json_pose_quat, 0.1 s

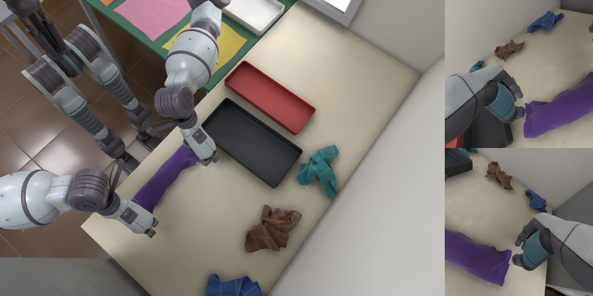R 514 -224 70, -15 0 -99, 99 0 -15, 22, tips 21 37 153, 30 79 154, 6 80 154. L 511 45 69, -14 -1 -99, -99 0 14, 23, tips 21 -36 153, 30 -80 154, 6 -80 154. Base. Camera 784 -165 1047, -21 27 -94, 78 63 0
{"right": {"position": [0.514, -0.224, 0.070], "rotation": [0.055, -0.705, -0.705, 0.053], "gripper": 0.022, "thumb": [0.021, 0.037, 0.153], "index": [0.030, 0.079, 0.154], "middle": [0.006, 0.080, 0.154]}, "left": {"position": [0.511, 0.045, 0.069], "rotation": [0.052, 0.705, -0.706, -0.048], "gripper": 0.023, "thumb": [0.021, -0.036, 0.153], "index": [0.030, -0.080, 0.154], "middle": [0.006, -0.080, 0.154]}, "base": [0.000, 0.000, 0.000]}

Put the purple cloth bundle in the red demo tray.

{"right": {"position": [0.514, -0.224, 0.071], "rotation": [0.053, -0.707, -0.704, 0.052], "gripper": 0.035, "thumb": [0.021, 0.030, 0.153], "index": [0.030, 0.086, 0.154], "middle": [0.006, 0.085, 0.154]}, "left": {"position": [0.512, 0.044, 0.071], "rotation": [0.051, 0.706, -0.705, -0.045], "gripper": 0.034, "thumb": [0.021, -0.031, 0.153], "index": [0.030, -0.085, 0.154], "middle": [0.006, -0.085, 0.154]}}
